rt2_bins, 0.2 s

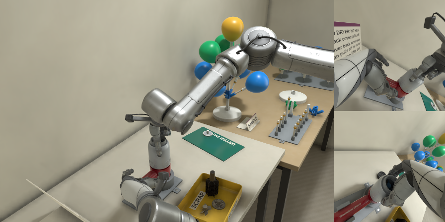R 691 61 170, 0 1 -100, 55 -83 0, 67, tips 12 9 134, 26 91 136, 7 92 135, -11 46 61. L 646 187 152, 32 -88 -34, -94 -34 0, 55, tips 11 -2 134, 16 -100 135, 6 -47 80, -11 -44 71. Base. Camera 157 702 735, 54 -70 -46, -80 -59 -4

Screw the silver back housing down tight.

0 128 129 128 129 128 109 128 128 128 128 128 128 128 128 128 128 128 128 128 128 128 128 128 128 128 119 128 128 128 128 128 128 128 128 128 128 128 128 128 128 128
